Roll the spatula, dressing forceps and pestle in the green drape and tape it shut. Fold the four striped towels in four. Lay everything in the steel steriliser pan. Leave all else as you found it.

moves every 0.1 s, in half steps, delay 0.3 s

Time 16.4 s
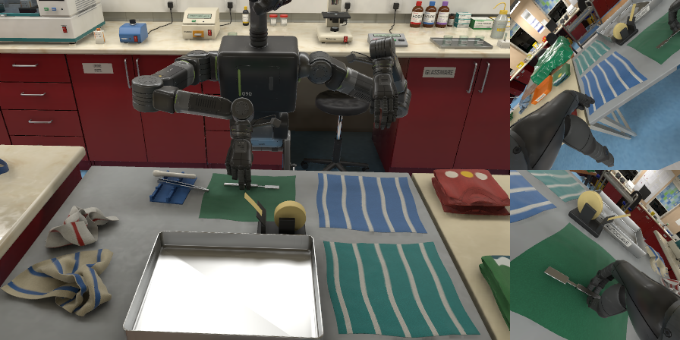C530 R495675528500600500494500400008t515534624i524557625m506558625r490542557l478541552e419617569 L601640576499600500504500600096t515512623i521394624m504394625r487393622l472396602e636651637

Rr500500502l500500502
R499496502t500498500i500502500m500502500
Rr500500502
R499494502l500500501
Rr500499501
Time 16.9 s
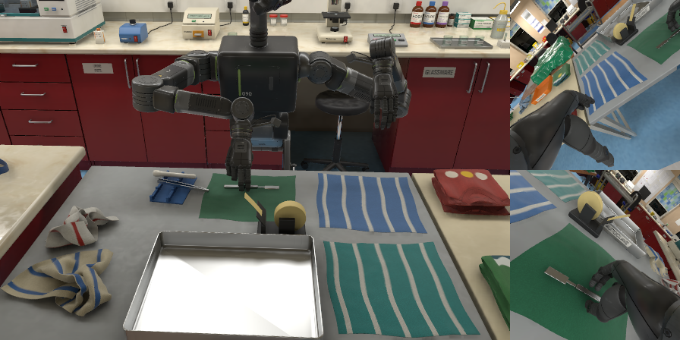C530 R495674528500600500494500400025t515527624i524567625m506567625r490541564l479540558e419617569 L601640576499600500504500600096t515512623i521394624m504394625r487393622l472396602e636651637

Rr500499501l500499501
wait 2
R495488501
R490476501
R482464499499502502500
R475464499501502503500
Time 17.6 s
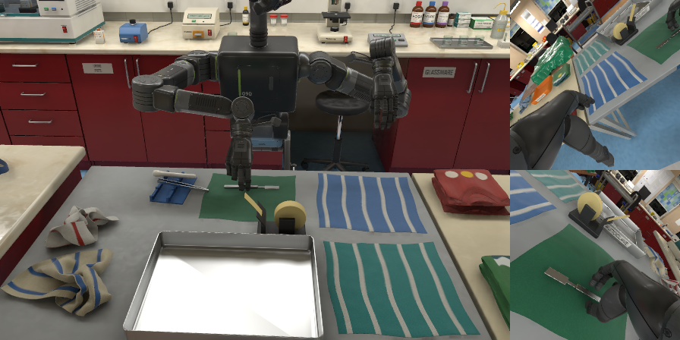C530 R495674528500600500494500400028t515526624i524568625m506568625r490540566l478539560e419617569 L601640576499600500504500600096t515512623i521394624m504394625r487393622l472396602e636651637

R460468498500504504500
R444474498501504505500
R428480498501506505500
R418484499501506505500
R412488500500504504500
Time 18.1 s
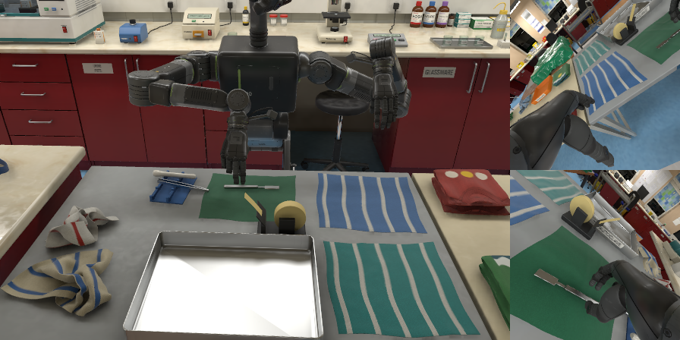C530 R490667528498600500492500400028t515526624i524568625m506568625r490540566l478539560e415613571 L601640576499600500504500600096t515512623i521394624m504394625r487393622l472396602e636651637

R410492499501504505500
R410496499500506507500
R411500497500506507500
R413508498500506507500
R419516500500506507500
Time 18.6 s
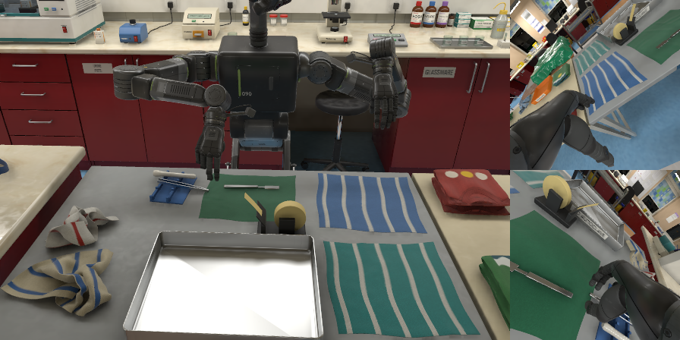C530 R471664527493600501488500401028t515526624i524568625m506568625r490540566l478539560e402611579 L601640576499600500504500600096t515512623i521394624m504394625r487393622l472396602e636651637

R442526501501504505500
R468530500500502504500
R486532501501502503500
R495530501
R497518501
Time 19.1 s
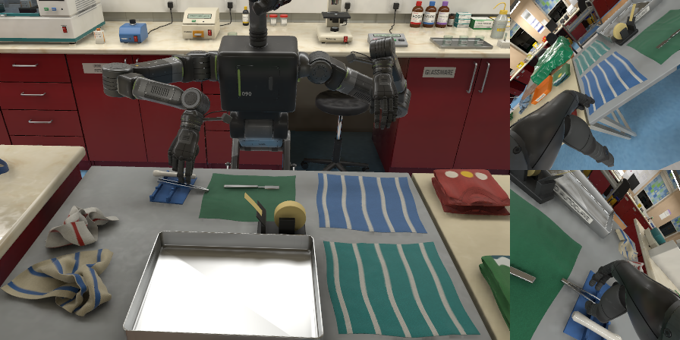C530 R451667526488599502483500401028t515526624i524568625m506568625r490540566l478539560e391613588 L601640576499600500504500600096t515512623i521394624m504394625r487393622l472396602e636651637

hold
hold
hold
hold
R501500503
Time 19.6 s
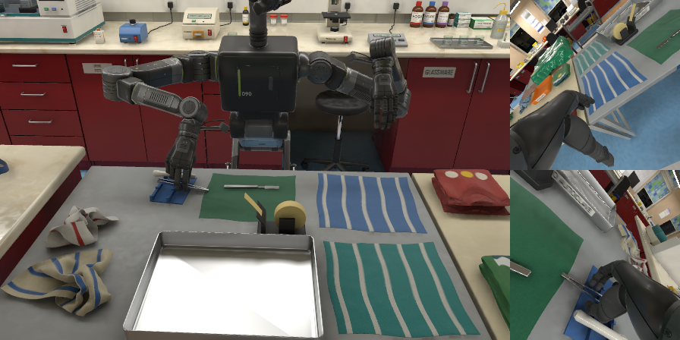C530 R449673526487599502483500402028t515526624i524568625m506568625r490540566l478539560e391615588 L601640576499600500504500600096t515512623i521394624m504394625r487393622l472396602e636651637

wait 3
Rt500501500i500498500m500498500
R499496502t500503500i500495500m500495500
hold
Rt500503500i500495500m500495500
Rt500503500i500495500m500495500
Ri500495500m500495500
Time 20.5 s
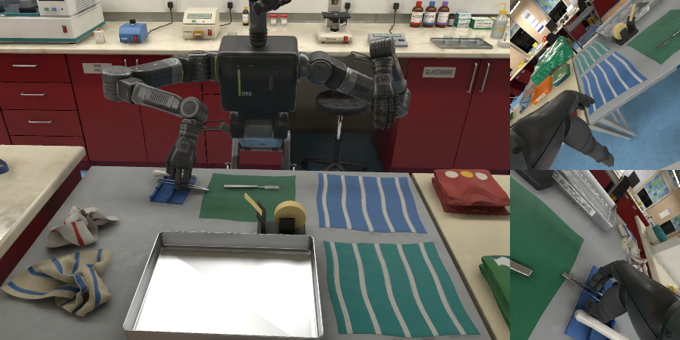C530 R450673526487599502483500402021t515528624i524564625m506564625r490540566l478539560e391615588 L601640576499600500504500600096t515512623i521394624m504394625r487393622l472396602e636651637

Rt500503501i500495500m500495500
Rt500503500i500495500m500499500
R499496502498500499500t500499500i500495500m500501500
R499492502t500501500i499497500m500498500
R499484502t501507499i499498499m500496499
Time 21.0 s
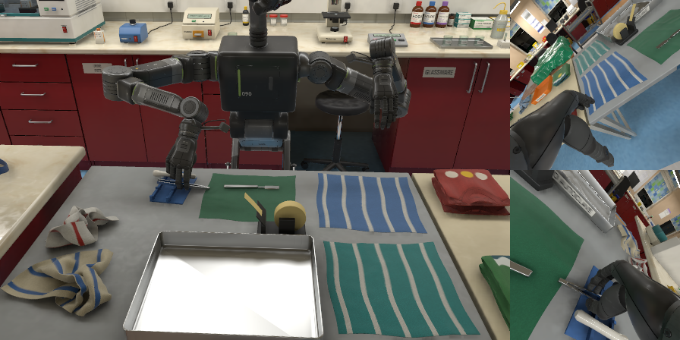C530 R450673526487599502483500402013t515530625i524557626m506559626r490540566l478539560e391615588 L601640576499600500504500600096t515512623i521394624m504394625r487393622l472396602e636651637

R501476503499498497500t501513497i499498498m500494498r500500497l501501498
R501474503t502515496i499496498m500494497
R502472501499498497500t501513496i499494498r500500497l501501497
R500476500499500497500i498493498m499493497r500500497
R499480502499500497500l500500498
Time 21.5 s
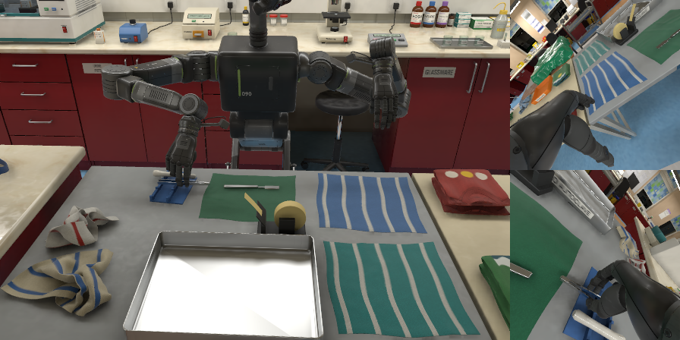C530 R450670526488599502483500401011t515532625i524556625m507559626r490540564l479539558e390614589 L601640576499600500504500600096t515512623i521394624m504394625r487393622l472396602e636651637

R499488502r500500497l500500498
hold
Rr500501497l500501498
hold
Rr499501498l500501498
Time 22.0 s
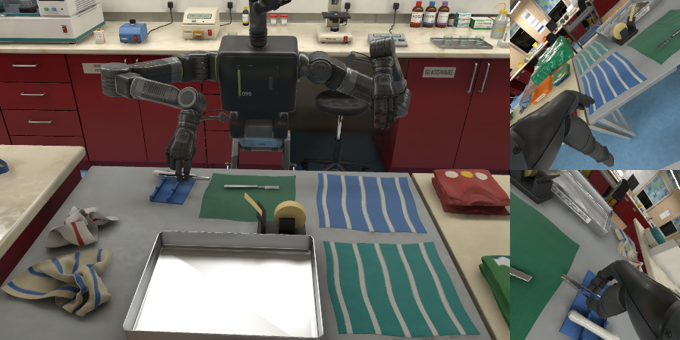C530 R450666526490599501484499401010t515532624i523556626m506558625r490540560l479540555e390613589 L601640576499600500504500600096t515512623i521394624m504394625r487393622l472396602e636651637

R501496503
R509496501
R521494500500498500500t500512497m500494498r500501499l500501498
R535492499
R548490497501498498500e533486471
R562490496
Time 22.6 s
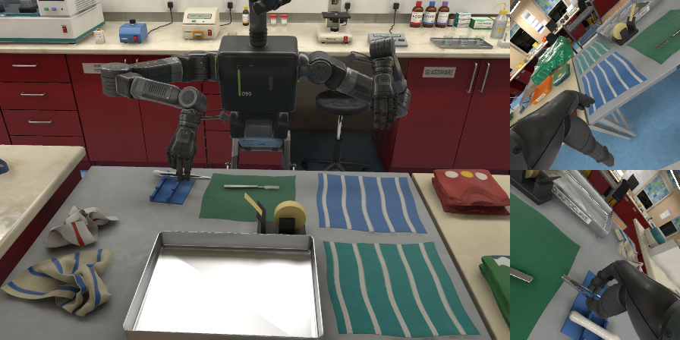C530 R452665526490599501484500401010t515532624i523556626m506558626r490541557l478542552e391612588 L601640576499600500504500600096t515512623i521394624m504394625r487393622l472396602e636651637

R571490497498498499500
R575494497498498499500
R576496496501496498500
R579498495
R581500496500498500500
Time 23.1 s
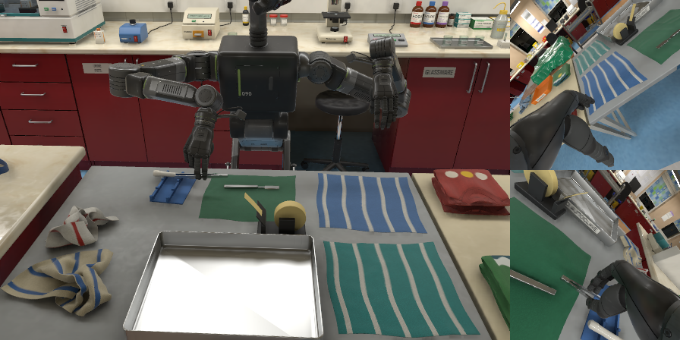C530 R466663525490600501486500401010t515532625i523556626m507558626r490542556l478542551e399610581 L601640576500600500504500600096t515512623i521394624m504394625r487393622l472396602e636651637

R582504494498498499500
R582508494
R576512496498498499500
R568516498
R549520498500498500500
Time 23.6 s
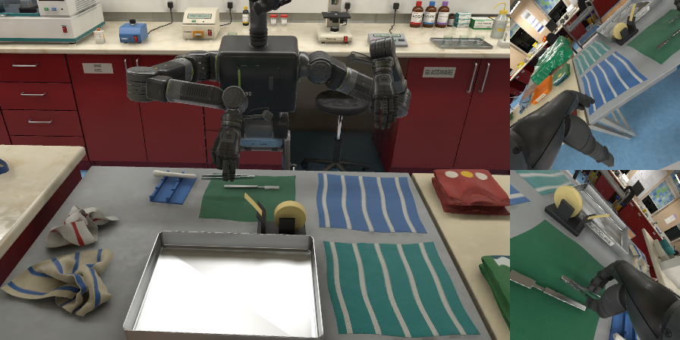C530 R488665523491600501488500401010t515532625i523556626m507558626r490542556l478542551e419611570 L601640576499600500504500600096t515512623i521394624m504394625r487393622l472396602e636651637

R532524500
R518526501
R511524502
R503514502
R502504501
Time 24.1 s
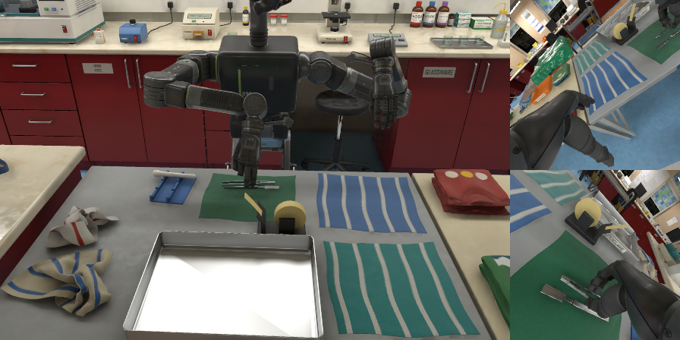C530 R500669523490600501489500401010t515532625i523556626m507558626r490542556l478542551e429613566 L601640576499600500504500600096t515512623i521394624m504394625r487393622l472396602e636651637

R499498502
hold
Ri500495498m499494497r500501499
Rt500506498i500498499m500497498r500501500
R497500501t500499500i499500500m501500500r500499500
Ri499501500m500501500r500499500
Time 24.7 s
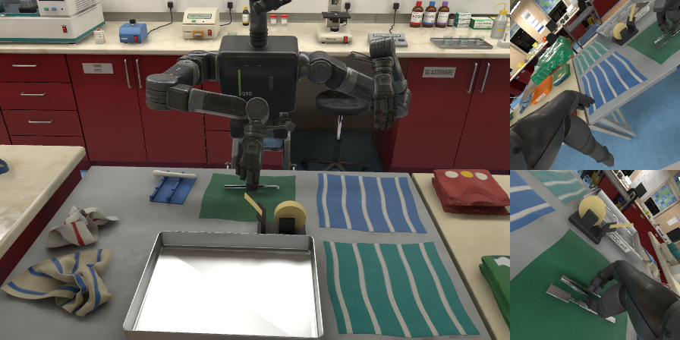C530 R501672523491600501489500401010t514532625i523556626m507558626r490542556l478542551e431615566 L601640576499600500504500600096t515512623i521394624m504394625r487393622l472396602e636651637

Rt500498500i500502500m500502500
Rt500498500i500502500m500502500
R499500502t500496500i500503500m500503500
Rt501492500i500509500m500508500r500499502l500499501
Rt501492500m499506500r500499506l501498505
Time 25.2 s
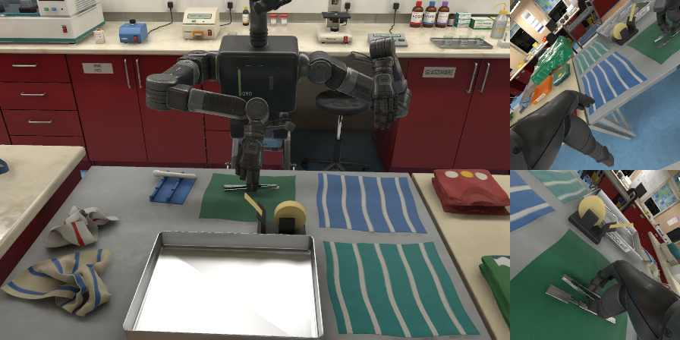C530 R501672523491600501489500401014t514530625i523558626m507560626r490542556l478542550e431615566 L601640576499600500504500600096t515512623i521394624m504394625r487393622l472396602e636651637

Rt501493500m499504499l501497505
Rt501496500i500501500m500500499l501498505
Rt501496500i500502500m500501500r500500502l500500503
R499496502r500500502l500500503
Rt501498500m500501500r500500502
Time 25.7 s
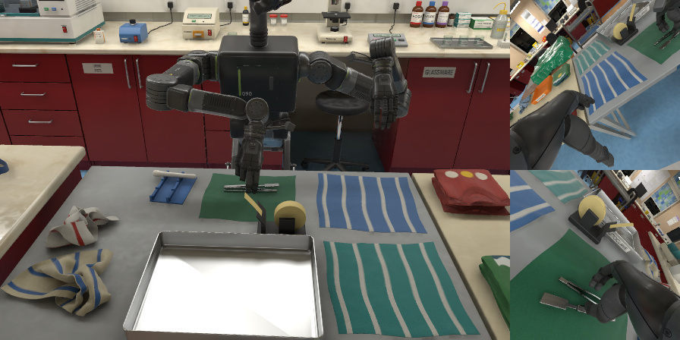C530 R501672523491600501489500401029t515523624i523567626m506567626r490541561l479540555e431615566 L601640576499600500504500600096t515512623i521394624m504394625r487393622l472396602e636651637

Rr500500502l500500502
Rt500503501r500500502
Rt499505500
hold
Rr500500501
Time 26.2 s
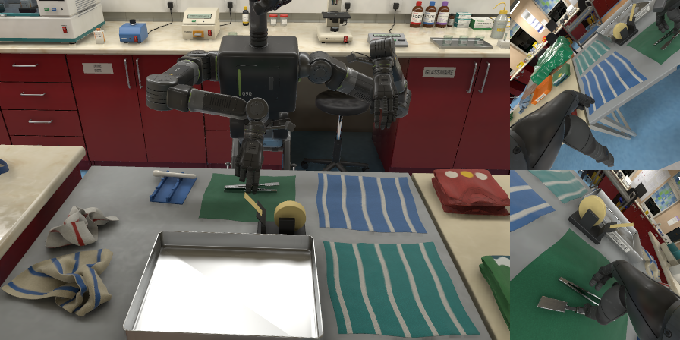C530 R501672523491600501489500401033t516520624i523569626m506568625r490541565l478539559e431615566 L601640576499600500504500600096t515512623i521394624m504394625r487393622l472396602e636651637

R496494502t500501500m500501500
R494486503
R488476505t500499500i500501500m500501500
R481468505t500499500
R473466507498502499500m500501500
R459470511499502497500
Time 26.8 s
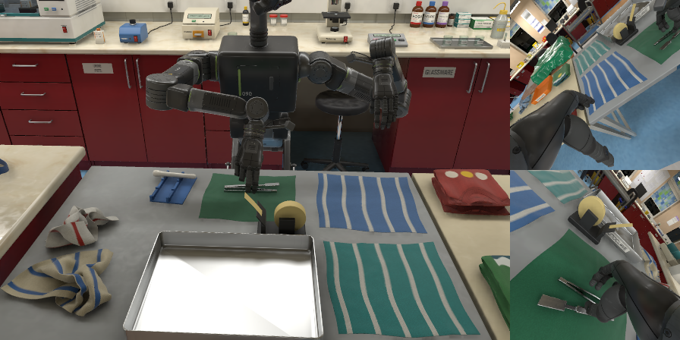C530 R500671523491600501489500401029t515525624i523569626m506569625r490540566l478539560e430614566 L601640576499600500504500600096t515512623i521394624m504394625r487393622l472396602e636651637

R447476516499502497500
R433480519499502497500
R428482521499502497500t500499500i500501500m500501500
R424484523
R421486526502502497500
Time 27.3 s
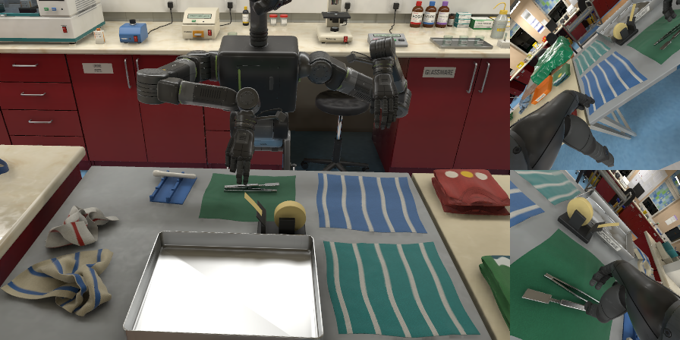C530 R493665524492600500488499401031t515524624i523570626m506570625r490541566l478539560e422611569 L601640576499600500504500600096t515512623i521394624m504394625r487393622l472396602e636651637

R418490527
R416492526499502497500t500499500
R419494525499502497500
R419496525499502497500
R419498525499502497500
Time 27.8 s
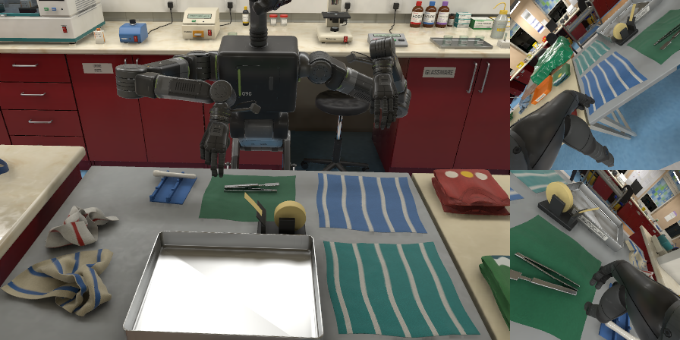C530 R474661530494600501486500401033t515523624i523571626m507571625r490541566l478539560e404610578 L601640576499600500504500600096t515512623i521394624m504394625r487393622l472396602e636651637

R417500524499502497500
R412506525500502496500
R413510526i500501500m500501500
R423514522499502497500
R443518515499502497500
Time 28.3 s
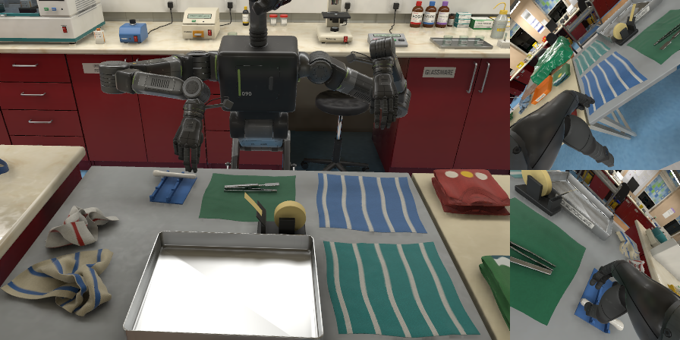C530 R454661535497600499485499401033t515523624i523571626m507571625r490541566l478539560e387612593 L601640576499600500504500600096t515512623i521394624m504394625r487393622l472396602e636651637

R464526510
R484532504
R495532501
R497528501
hold
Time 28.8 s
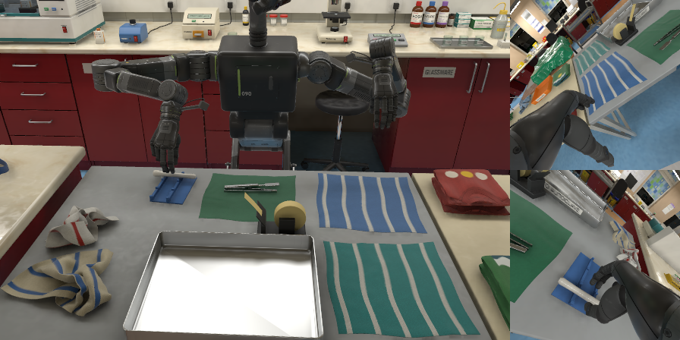C530 R438665540500600499484499401034t515522624i523572626m507572625r490541566l478539560e376615609 L600640576499600500504500600096t515512623i521394624m504394625r487393622l472396602e636651637

R499506502
R500500500
hold
hold
hold
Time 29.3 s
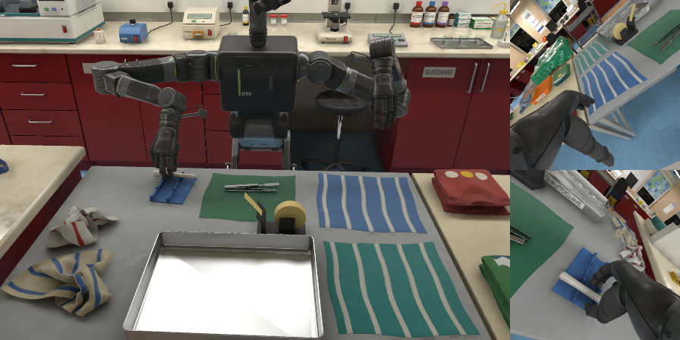C530 R437671540499600499484499401034t515522624i523572626m507572625r490541566l478539560e376618609 L601640576499600500504500600096t515512623i521394624m504394625r487393622l472396602e636651637

R501500503501502498500t500504500i500496500m500496500
R501502503i500497499m500498499r500500499
Rt500501500i500497500m500498500r500499500
Rt500504500i500495500m500495500
Rm500496500
Rt500504500i500494500m500495500
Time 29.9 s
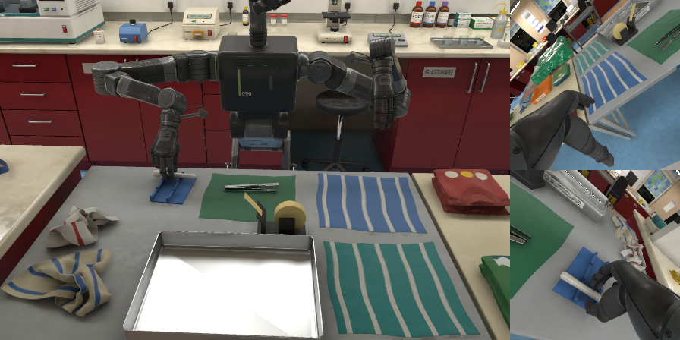C530 R438671540500600500483500402028t515526624i523568625m507569625r490540566l478539560e376618609 L601640576500600500504500600096t515512623i521394624m504394625r487393622l472396602e636651637

Rt500504500i500495500m500495500r500501500
Rt500504500i500494500
Rt500504500i500501500m500495500
Rt500502500i500502500m500495500
Rt500501500i500499500m500499500
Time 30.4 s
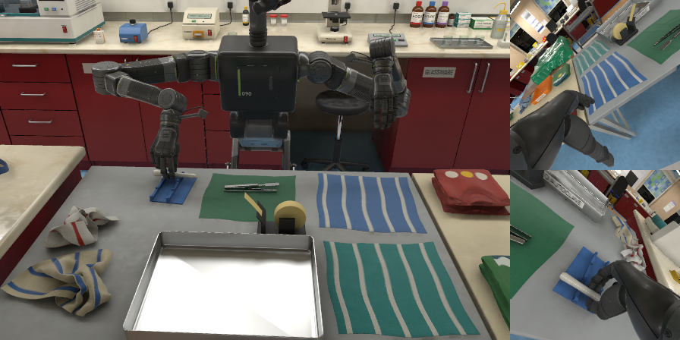C530 R438671540500600500483500402016t515531624i523561626m507562625r490540566l478539560e376618609 L601640576500600500504500600096t515512623i521394624m504394625r487393622l472396602e636651637

Rt501506498i500494499m500498498r500500499l501500499
Rt501511496i499492497m499496497r500500497l501500497
Rt501515495i499492497m499493497
Rt501514496r500500497l500500497
Rr500500497
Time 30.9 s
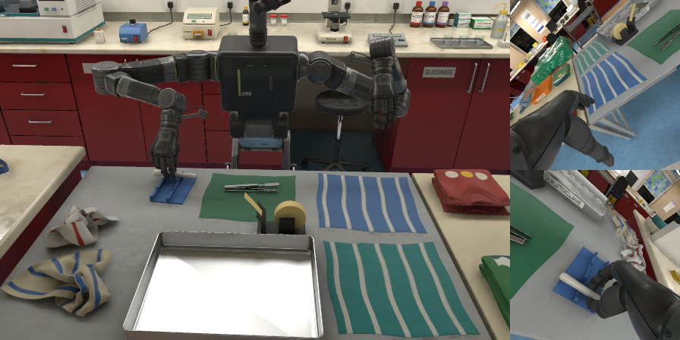C530 R438671540500600500483500402013t515532624i524560626m507560625r490540566l479539559e376618609 L601640576499600500504500600096t515512623i521394624m504394625r487393622l472396602e636651637

Rt502513496l500500498
Rr500500497l501501498
hold
R500492500r500500497l500501498
R501482498
R504470498500498500500e502482497
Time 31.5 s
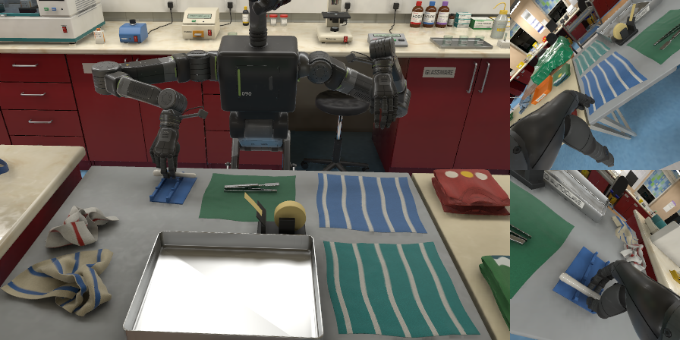C530 R438671540500600500483500402011t515533624i524559625m506560625r490540560l479540555e376618609 L601640576499600500504500600096t515512623i521394624m504394625r487393622l472396602e636651637

R506464497r499501499l500501498
R515466495500496500500
R526474492500494500500
R539482488500492500500r500501499
R553486484500494500500
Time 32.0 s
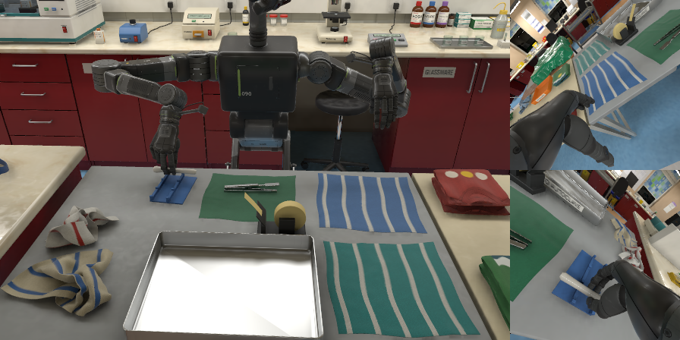C530 R438667539500600500484500401011t515533624i524559625m506559625r490540558l479541552e376615608 L600640576500600500504500600096t515512623i521394624m504394625r487393622l472396602e636651637

R566488482500494500500
R575490481500494500500r500502499
R582492482500492500500
R583494483500492500500
R582494482498494499500e557488441
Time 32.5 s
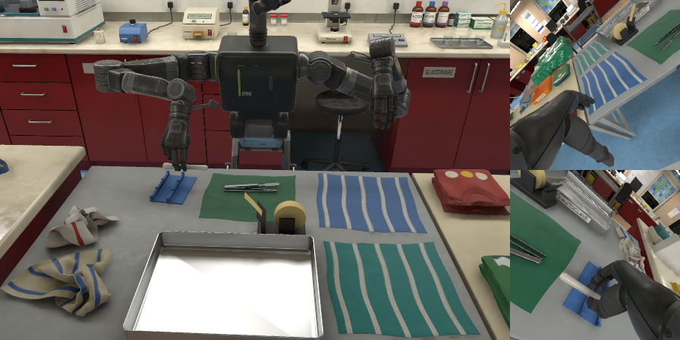C530 R449663536500600500489500401011t515533624i524559625m506559625r490542556l478542551e382613599 L601640576500600500504500600096t515512623i521394624m504394625r487393622l472396602e636651637

R577496482498494499500
R574496483498494499500
R573500485501494498500
R575504486500494500500
R576506484500494500500
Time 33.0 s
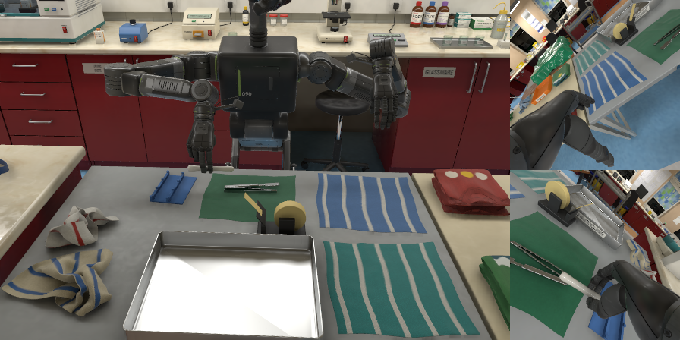C530 R469661531500600500494500400011t515533624i524559625m506559625r490543556l478542551e396611584 L601640576500600500504500600096t515512623i521394624m504394625r487393622l472396602e636651637

R573508485498494499500
R565512487498494499500
R552516490498494499500
R535520495
R520522498
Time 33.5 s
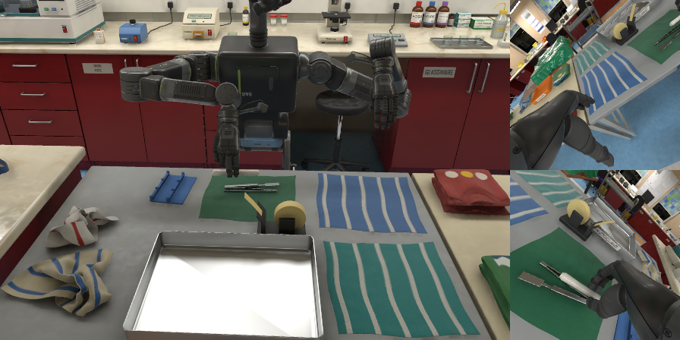C530 R488663527500600501500501400011t515533624i524559625m506559625r490543556l478542551e411611573 L601640576499600500504500600096t515512623i521394624m504394625r487393622l472396602e636651637

R512524500
R506520501
hold
hold
hold
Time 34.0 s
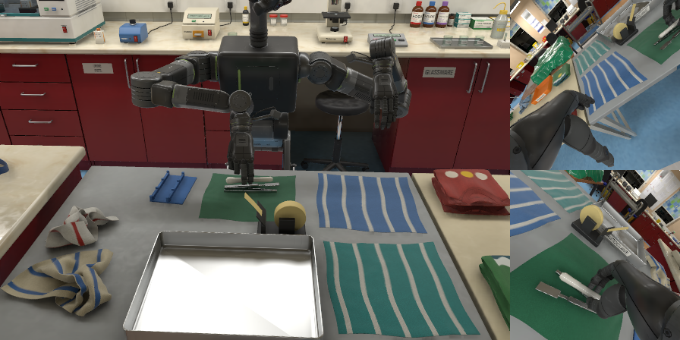C530 R497669525500600500502500400011t515533624i524559625m506559625r490543556l478542551e419615569 L601640576499600500504500600096t515512623i521394624m504394625r487393622l472396602e636651637

hold
hold
R497496501
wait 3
R497500501
R497502501
R497504501
R499506502
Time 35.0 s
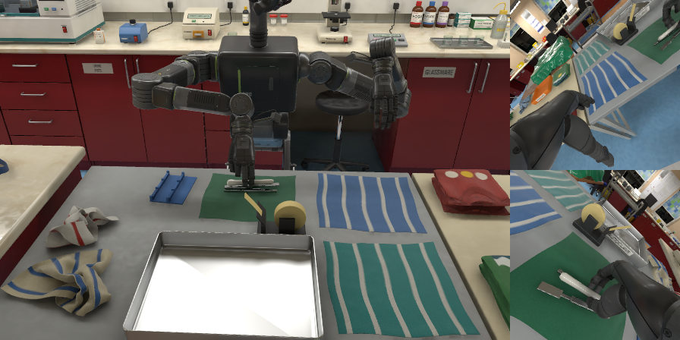C530 R497670525500600500502500400011t515533624i524559625m506559625r490543556l478542551e419615569 L601640576499600500504500600096t515512623i521394624m504394625r487393622l472396602e636651637

R499506502
R499506502
R496504502
R498502503
hold
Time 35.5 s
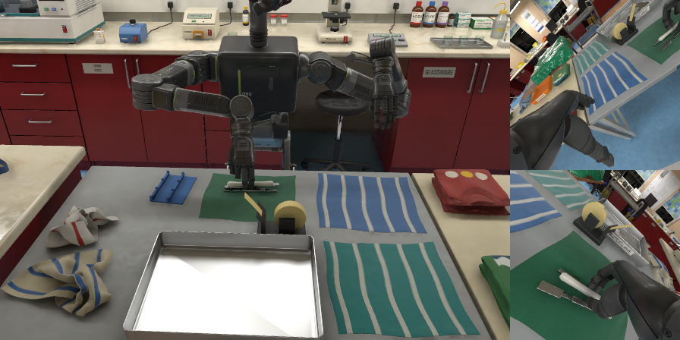C530 R497671525500600500502500400011t515533624i524559625m506559625r490543556l478542551e419616569 L601640576499600500504500600096t515512623i521394624m504394625r487393622l472396602e636651637

hold
hold
Rt500510497i499495498m500495497
R497496501t500503499i500498499m500498499
R497496501502498501500t500499500i500501500m500501500
Rt500499500i500501500m500501500
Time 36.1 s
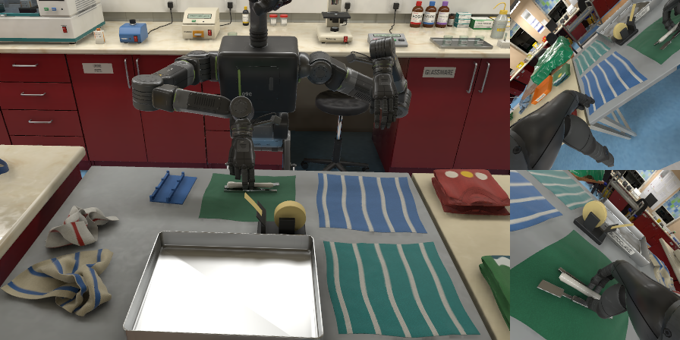C530 R497672525500600500502500400011t515533624i524559625m506559625r490543556l478542551e419616569 L601640576499600500504500600096t515512623i521394624m504394625r487393622l472396602e636651637

R499496502500500500500t500499500i500502500m500502500
Rt500498500i500503500m500503500
Rt500497500i500504500m500503500
Ri500504500m500503500r500499501l500499501
Rm500502500r500498504l500498504
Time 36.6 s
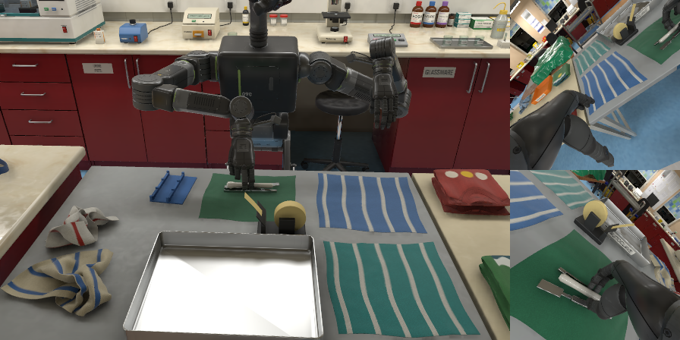C530 R497672525500600501503501400015t515531624i524561625m506561625r490543556l478542551e419616569 L601640576499600500504500600096t515512623i521394624m504394625r487393622l472396602e636651637

Rt500498500i500503500m500503500r500499503l500499503
Rr500498506l501499505
R499494502t501498500m500502500r500500504
R498488503r500500504l500500503
R498482503t500498500i500501500m500502500r500500502l500500502
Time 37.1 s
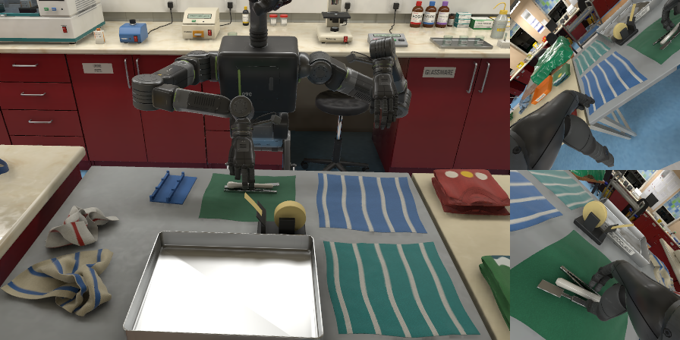C530 R497672525500600500503500400023t514528624i524566625m506566625r490542559l478540554e419616569 L601640576499600500504500600096t515512623i521394624m504394625r487393622l472396602e636651637

R496476502r500500502l500500502
R495472504i500502500
R493470508500498500500r500499501
R489472512500496500500t500499500m500501500r500499501
R484476516500496500500
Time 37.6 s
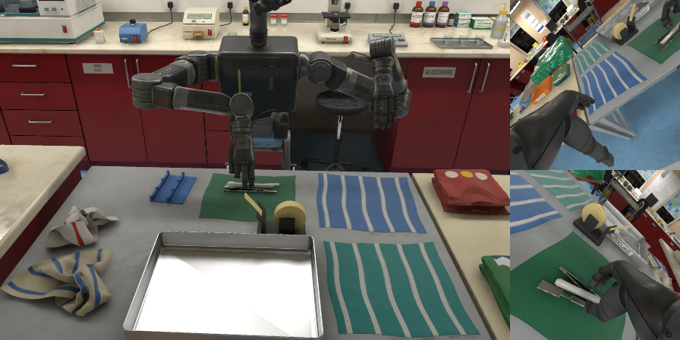C530 R497668525500600500503500400028t515525624i524568625m506569625r490541565l478540559e419614570 L601640576499600500504500600096t515512623i521394624m504394625r487393622l472396602e636651637

R478480522500496500500t500499500i500501500
R472482528500494500500t500499500
R468484532500494500500l500499501
R467488534500494500500
R469492530t500499500m500501500
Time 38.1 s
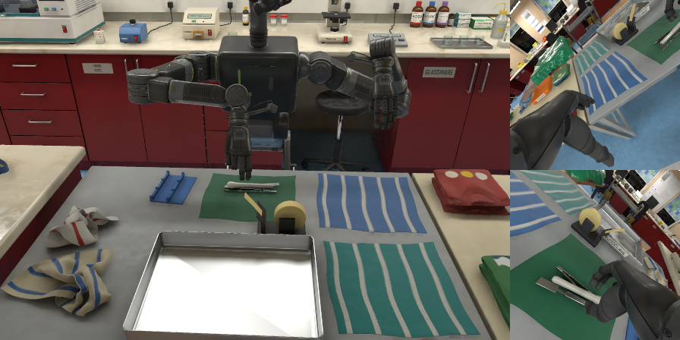C530 R494663528500600500505500400030t515524624i524570625m506570625r490540566l478540559e415612571 L601640576499600500504500600096t515512623i521394624m504394625r487393622l472396602e636651637

R476494525
R482496520501498498500
R489498512
hold
hold
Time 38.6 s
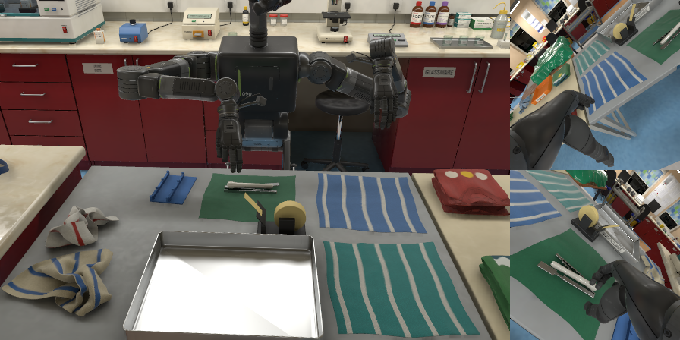C530 R487661535500600500509500400032t515523624i524570625m506571625r490540566l478539560e407611576 L601640576499600500504500600096t515512623i521394624m504394625r487393622l472396602e636651637

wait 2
Li501500500r500508501l500501501
Li502500500m501500500r500538496l502520507
Lm502500500r502562471l505552498
Li502500500r502552451l507562471
Lr503524452l505539452
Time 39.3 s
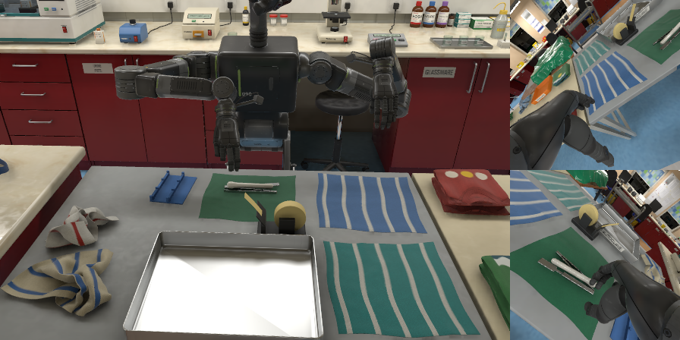C530 R486661536500600501510501400032t515523624i524570625m506571625r490540566l478539560e405611577 L601640576499600500504500600096t515512623i521394624m504394625r487395622l472396602e636651637

Ll502512465
Ll500499484
hold
L496498500t500499500m500501500r500500499l500499497
R495498504 L488498497e506486506
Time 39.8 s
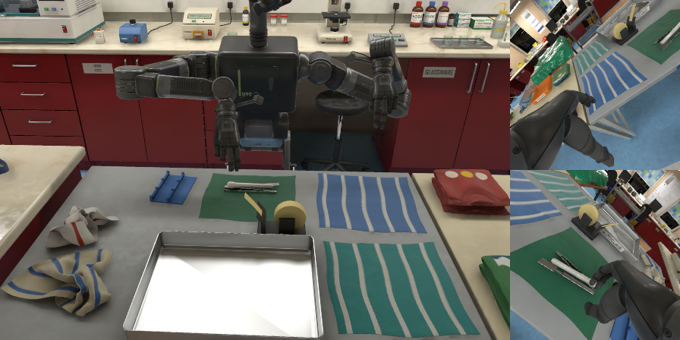C530 R486661536500600501510501400032t515523624i524570625m506571625r490540566l478539560e405611577 L601640576499600500504500600096t515512623i524395624m506394625r490460568l479462565e636651637

R493498505 L479498492t500498500i500503501e510472510
R489498507 L472498489500502500500t500498501i500502501m500502500e515460511
R488498509500502500500 L462500483t500496501i500504501m500505500e518450506
R487500511 L453502478500502500500t500492502i500504501m500502500l501500499
R486498508i500501500 L447502476t500496501i500501500m500502500l501500500
